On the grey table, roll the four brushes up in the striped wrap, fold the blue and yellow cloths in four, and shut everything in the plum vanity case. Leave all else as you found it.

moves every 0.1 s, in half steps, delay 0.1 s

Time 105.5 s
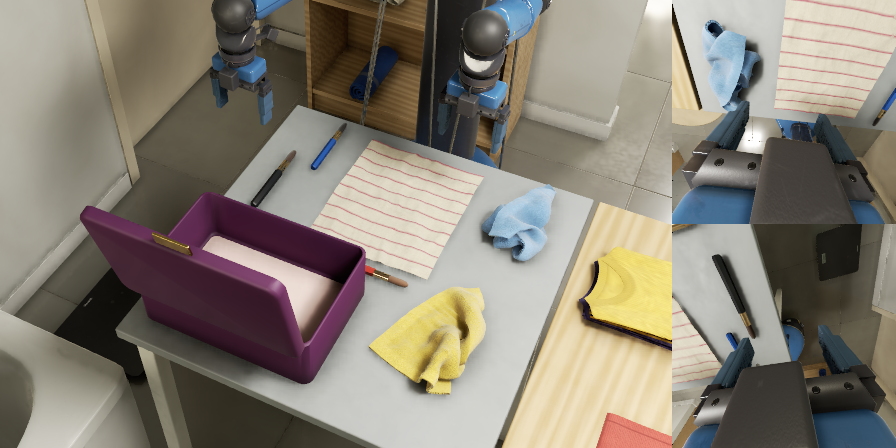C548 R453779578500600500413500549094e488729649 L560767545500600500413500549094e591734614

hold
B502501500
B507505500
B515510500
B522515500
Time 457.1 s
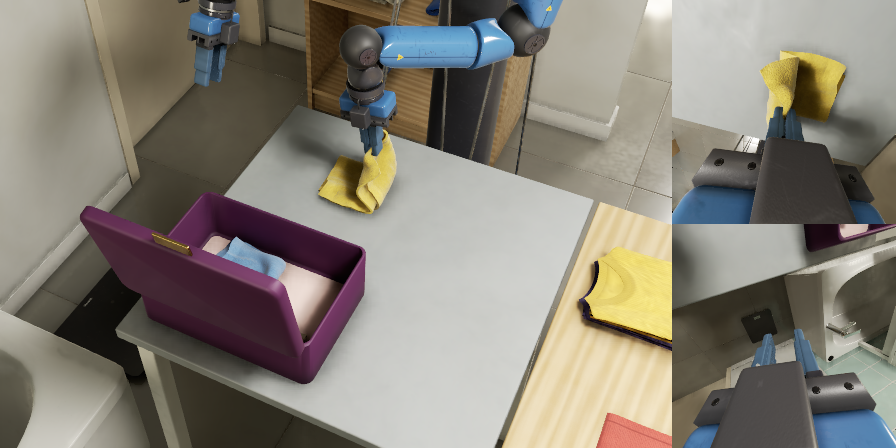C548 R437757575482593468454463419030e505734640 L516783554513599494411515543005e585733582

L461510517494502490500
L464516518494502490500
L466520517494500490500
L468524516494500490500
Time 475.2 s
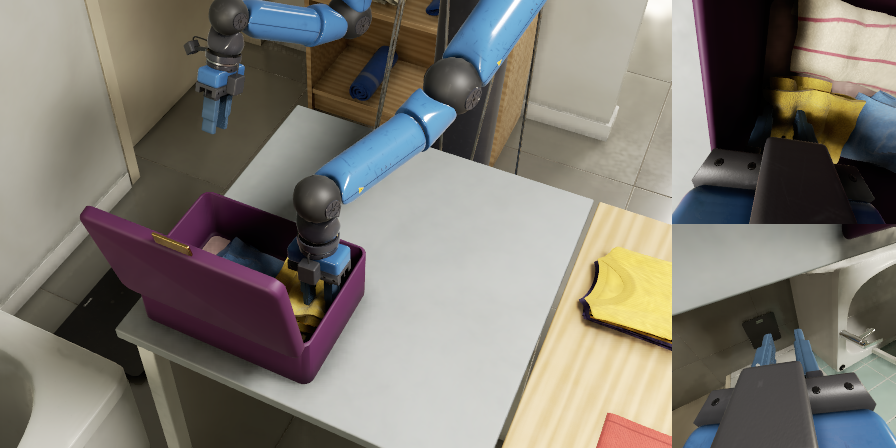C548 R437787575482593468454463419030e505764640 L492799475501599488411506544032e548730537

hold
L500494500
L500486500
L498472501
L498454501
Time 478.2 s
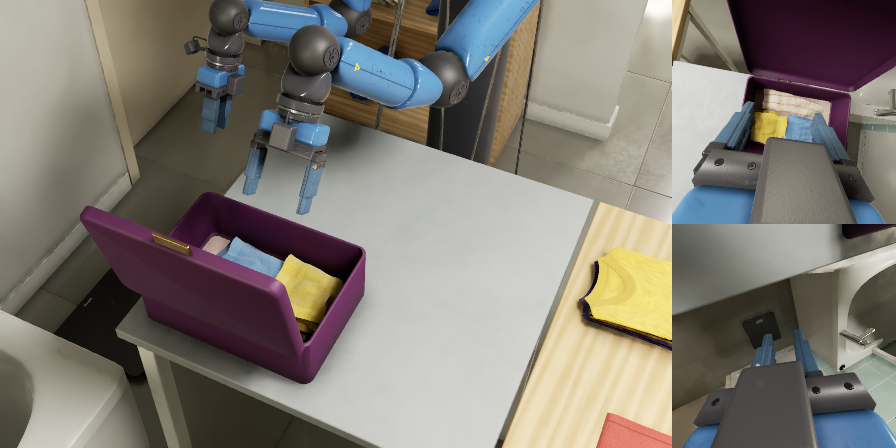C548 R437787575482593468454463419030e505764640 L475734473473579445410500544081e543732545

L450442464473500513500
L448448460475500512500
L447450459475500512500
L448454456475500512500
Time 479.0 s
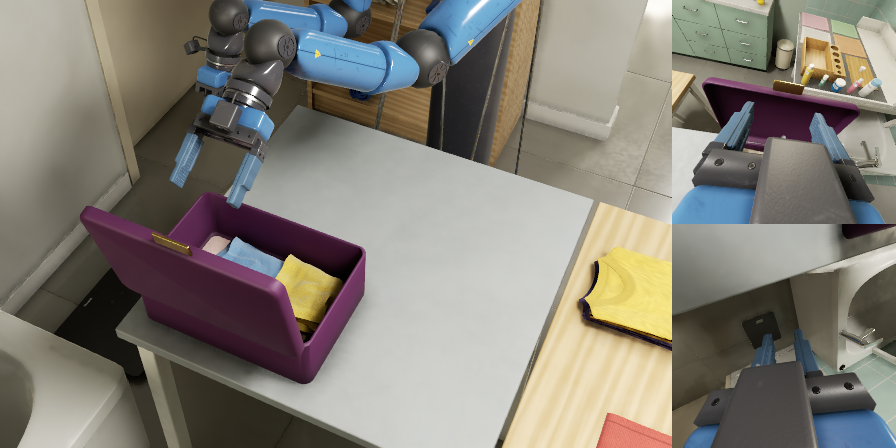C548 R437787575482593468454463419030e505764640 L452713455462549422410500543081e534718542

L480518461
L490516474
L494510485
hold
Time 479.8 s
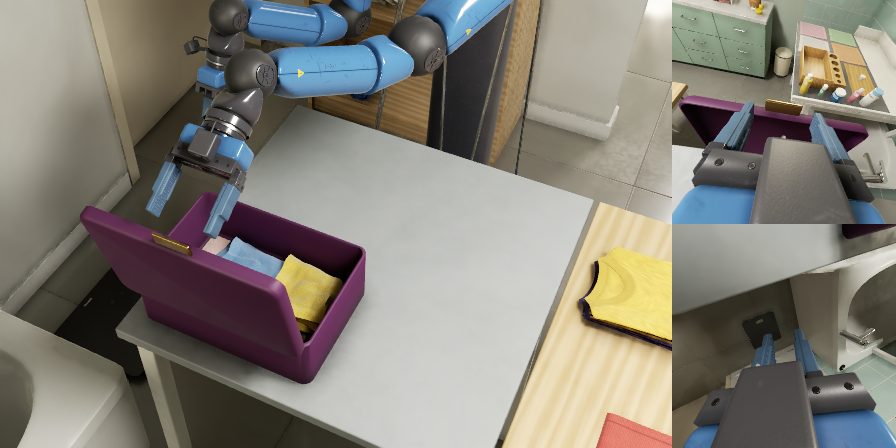C548 R437787575482593468454463419030e505764640 L446717445461546420410499543081e531710538

L492508482
L488512479
L488510479
L492510482
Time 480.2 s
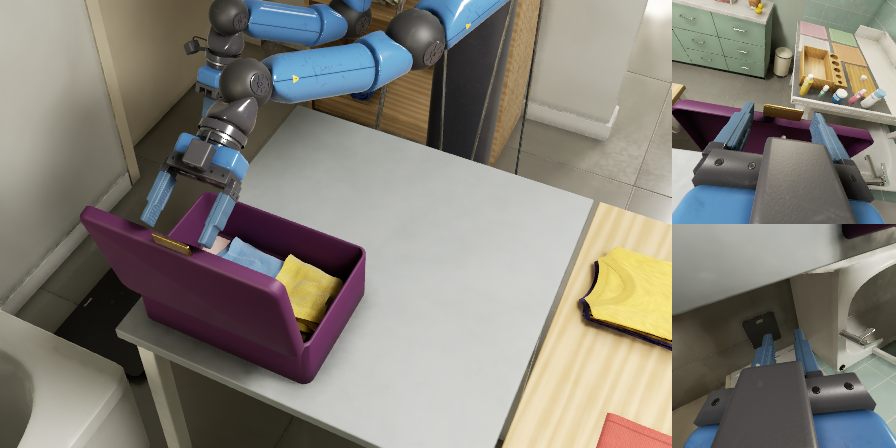C548 R437787575482593468454463419030e505764640 L444718442461546420410499543081e530704536

L495506487
L496504493
hold
L500500500
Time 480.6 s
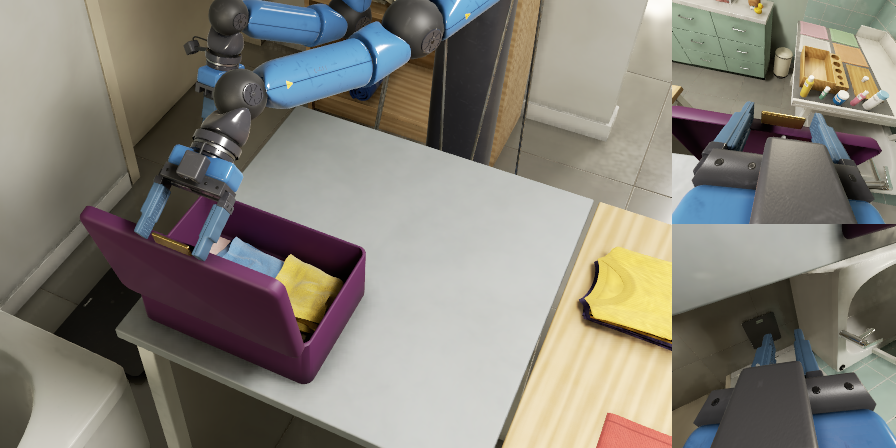C548 R437787575482593468454463419030e505764640 L443720438461546420410499543081e529697534

hold
hold
L500500500500500500496
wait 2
L501500502500500500496
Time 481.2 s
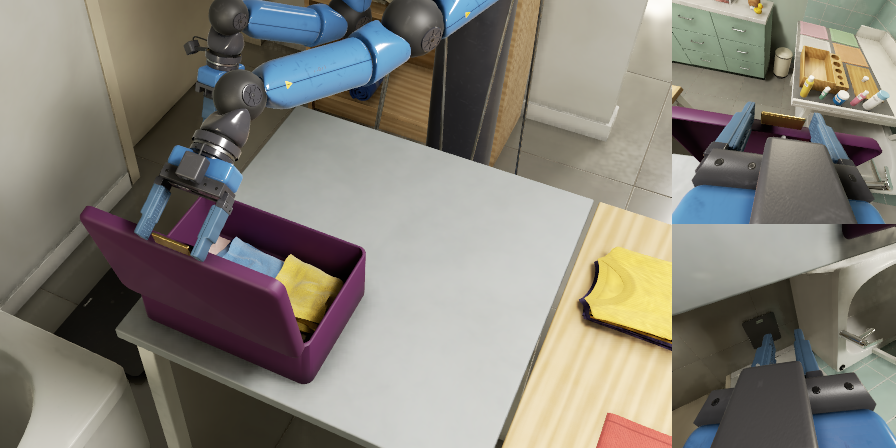C548 R437787575482593468454463419030e505764640 L442720438461546420410500543077e529697534

L501500502500500500496
L500500500500500500496
L500500500500500500496
L500500500500500500496
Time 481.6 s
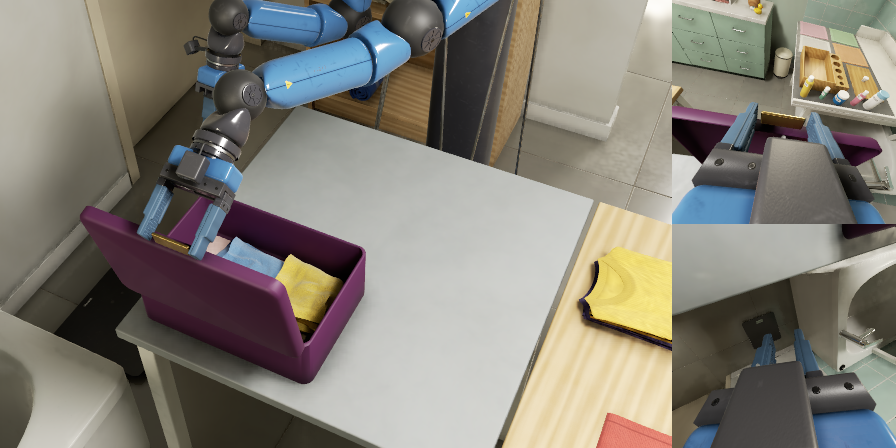C548 R437787575482593468454463419030e505764640 L442720438461546420410500544069e529697534

L500500500500500500496
L500500500500500500496
L500498500500500500496
L500498500500500500496
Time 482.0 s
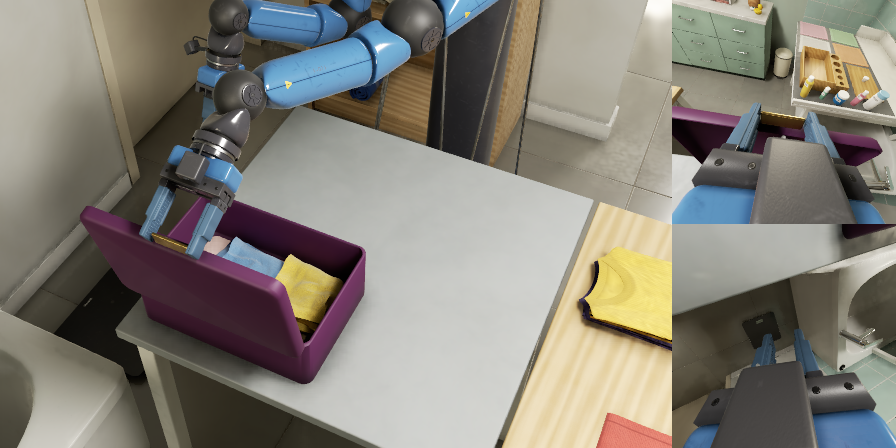C548 R437787575482593468454463419030e505764640 L442720438461546420410500544061e529697534

L500500500500500500496
L501498502500500500496
hold
hold
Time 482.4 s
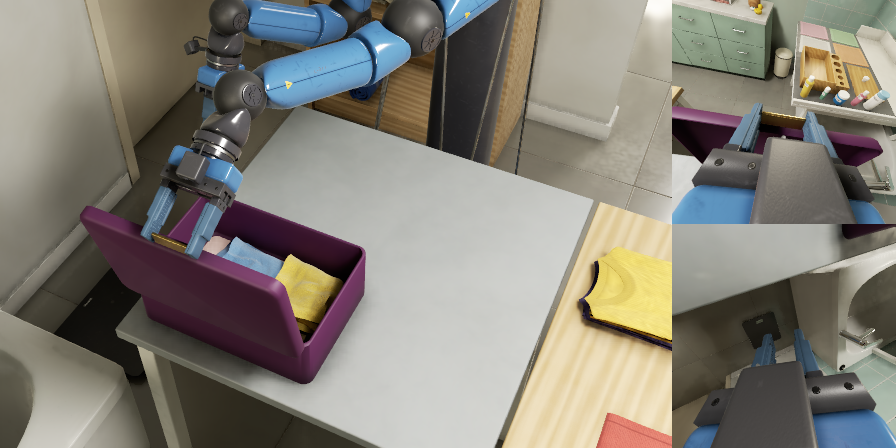C548 R437787575482593468454463419030e505764640 L443720438461546420410500544060e529697534

hold
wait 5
L501496506
L504494511
L509492520
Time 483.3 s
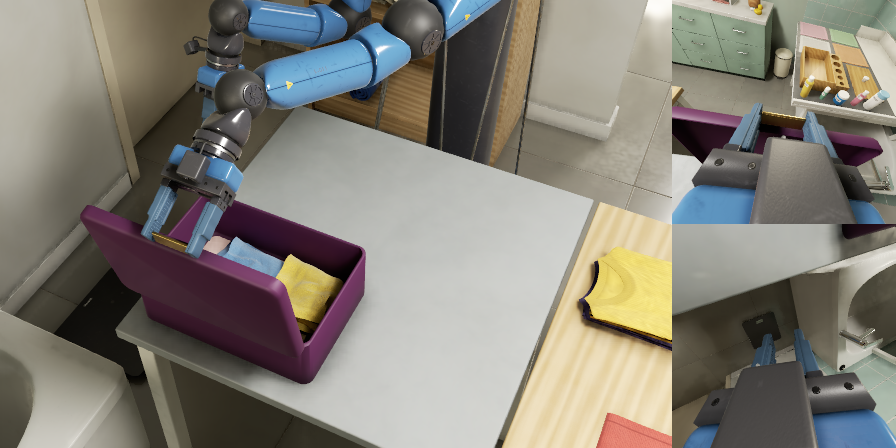C548 R437787575482593468454463419030e505764640 L443720439461545420410500544060e529698534

L515490531
L517490539
L519492542
L521494546
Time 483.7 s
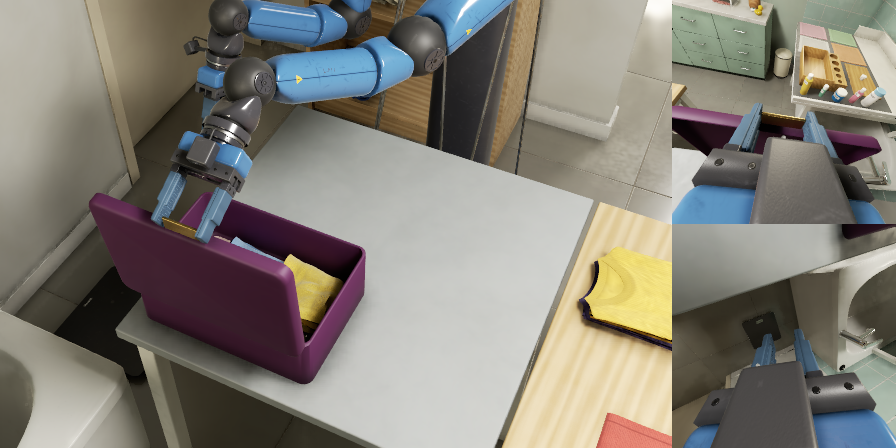C548 R437787575482593468454463419030e505764640 L446719445461545420410500544060e531709538

L521496546
L520498544504500500500
L520500544
L520502544
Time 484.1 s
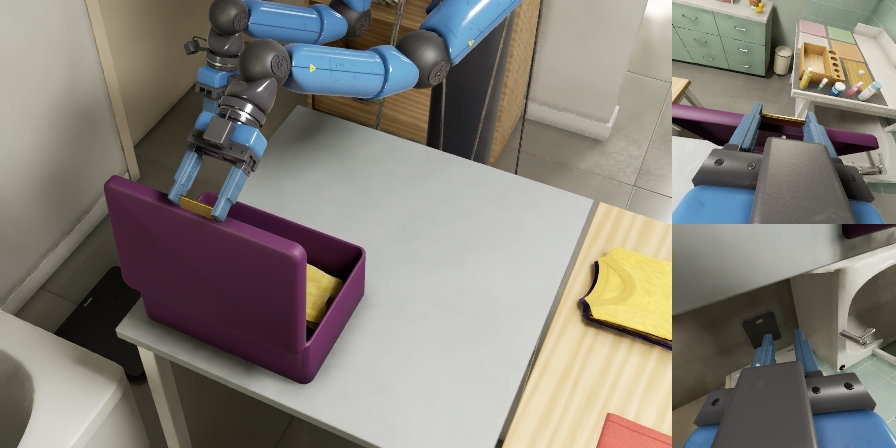C548 R437787575482593468454463419030e505764640 L451718455461546420410500544060e535720543

L519504542
L519506542
L519508542
L519510542
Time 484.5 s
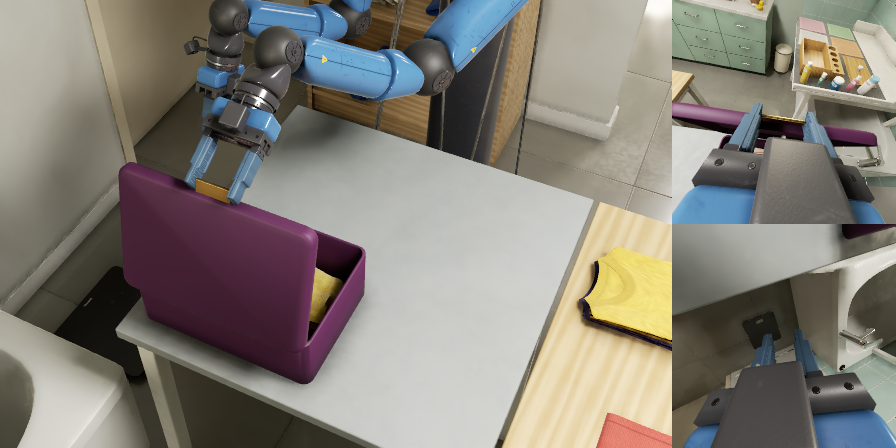C548 R437787575482593468454463419030e505764640 L455719464461546420410500544060e538728548

L519512542
L518514540
L518516540
L518518540
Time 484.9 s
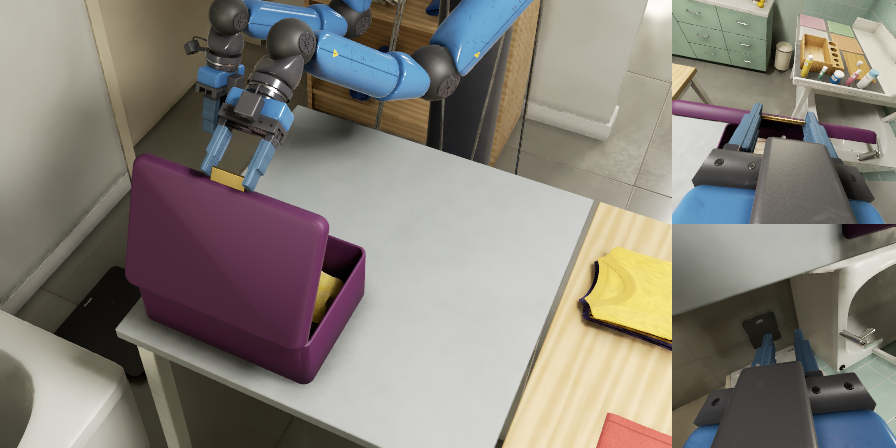C548 R437787575482593468454463419030e505764640 L459722473461546420410500544060e541735553

L517520539
L516520537504500500500
L515520535
L510514526
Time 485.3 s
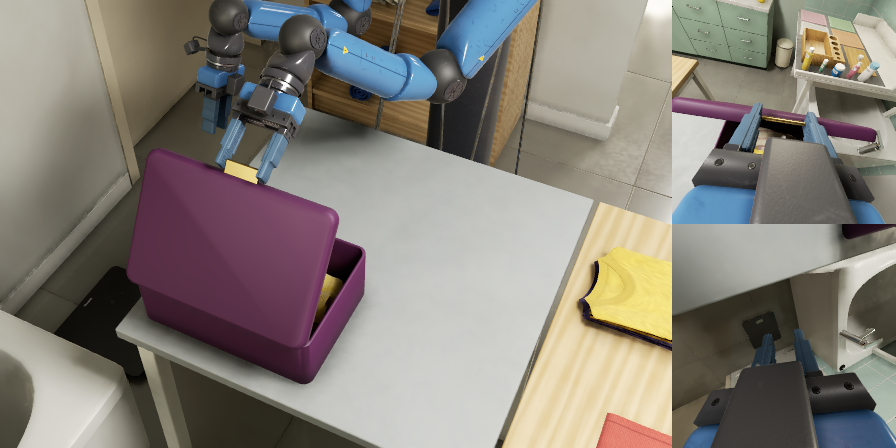C548 R437787575482593468454463419030e505764640 L463726481461547421410500544060e545741558

L504510516
L502504508
hold
hold
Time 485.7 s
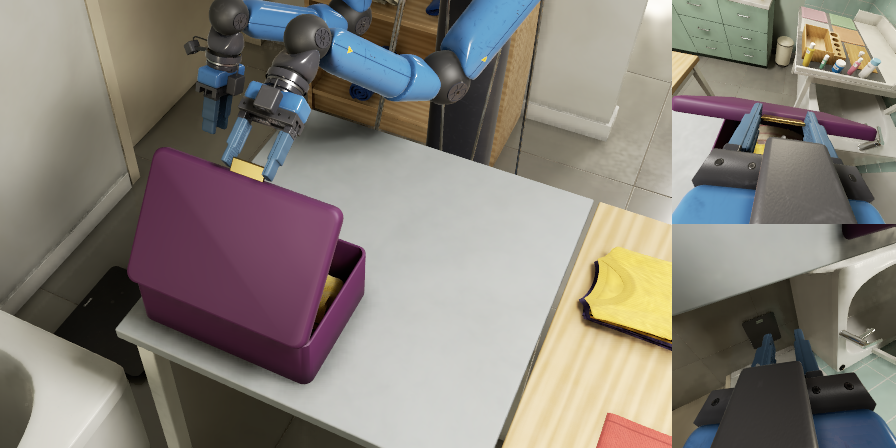C548 R437787575482593468454463419030e505764640 L465728484461547421410500544060e548744561

L501502506
L504506511
L507514521
L511522528502500499500
L514526533
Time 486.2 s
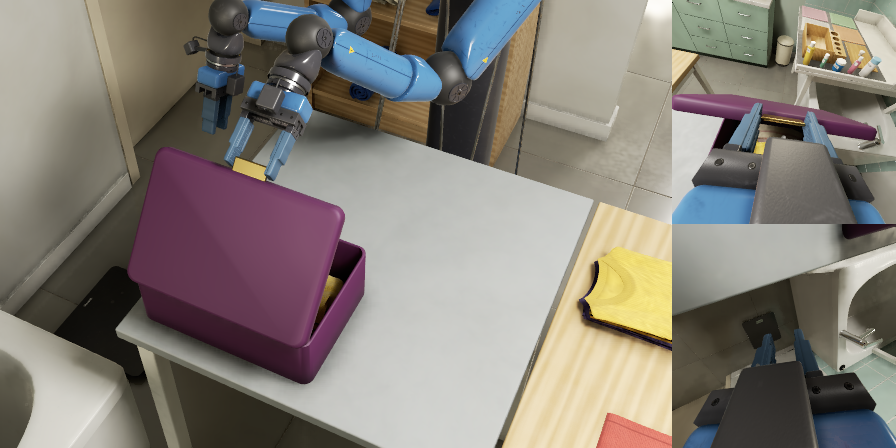C548 R437787575482593468454463419030e505764640 L466730486461547421410500544060e549745562

L514530533504500500500
L513530532506500499500
L512532530505500497500
L512532530505500497500
